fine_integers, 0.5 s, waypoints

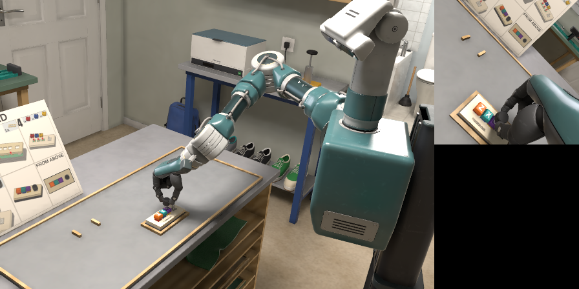R 502 -92 78, 2 1 -100, 100 -4 2, 8, tips 15 28 124, 16 58 126, 6 45 63, -11 43 56, -22 42 51. Base. Camera 90 878 762, 25 -87 -43, -95 -31 8
50161,-9235,7757,22571,21761,294,808,1516,2836,12414,1577,5806,12555,630,4483,6283,-1053,4271,5604,-2198,4162,5129,0,0,0

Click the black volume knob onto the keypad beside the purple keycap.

49229,-12288,6405,24790,19056,86,0,1615,3753,12186,1716,4890,12267,621,4491,6333,-1028,4262,5608,-2136,4096,5145,0,-5,2
